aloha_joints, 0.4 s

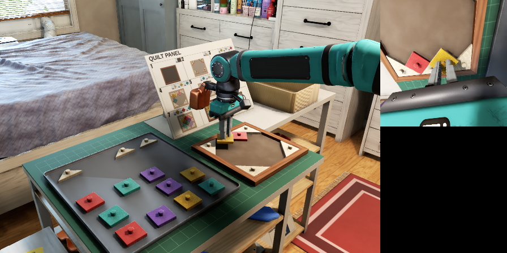R joints -3 11 91 0 77 -6, 769 42 910, 0 0 -100, -16 99 0, 13. Camera 92 699 1411, 71 -54 -45, -61 -79 -1
[-0.060, 0.197, 1.597, -0.001, 1.344, -0.098, 0.11]

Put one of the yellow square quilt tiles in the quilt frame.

[-0.060, 0.204, 1.619, -0.001, 1.316, -0.098, 0.09]
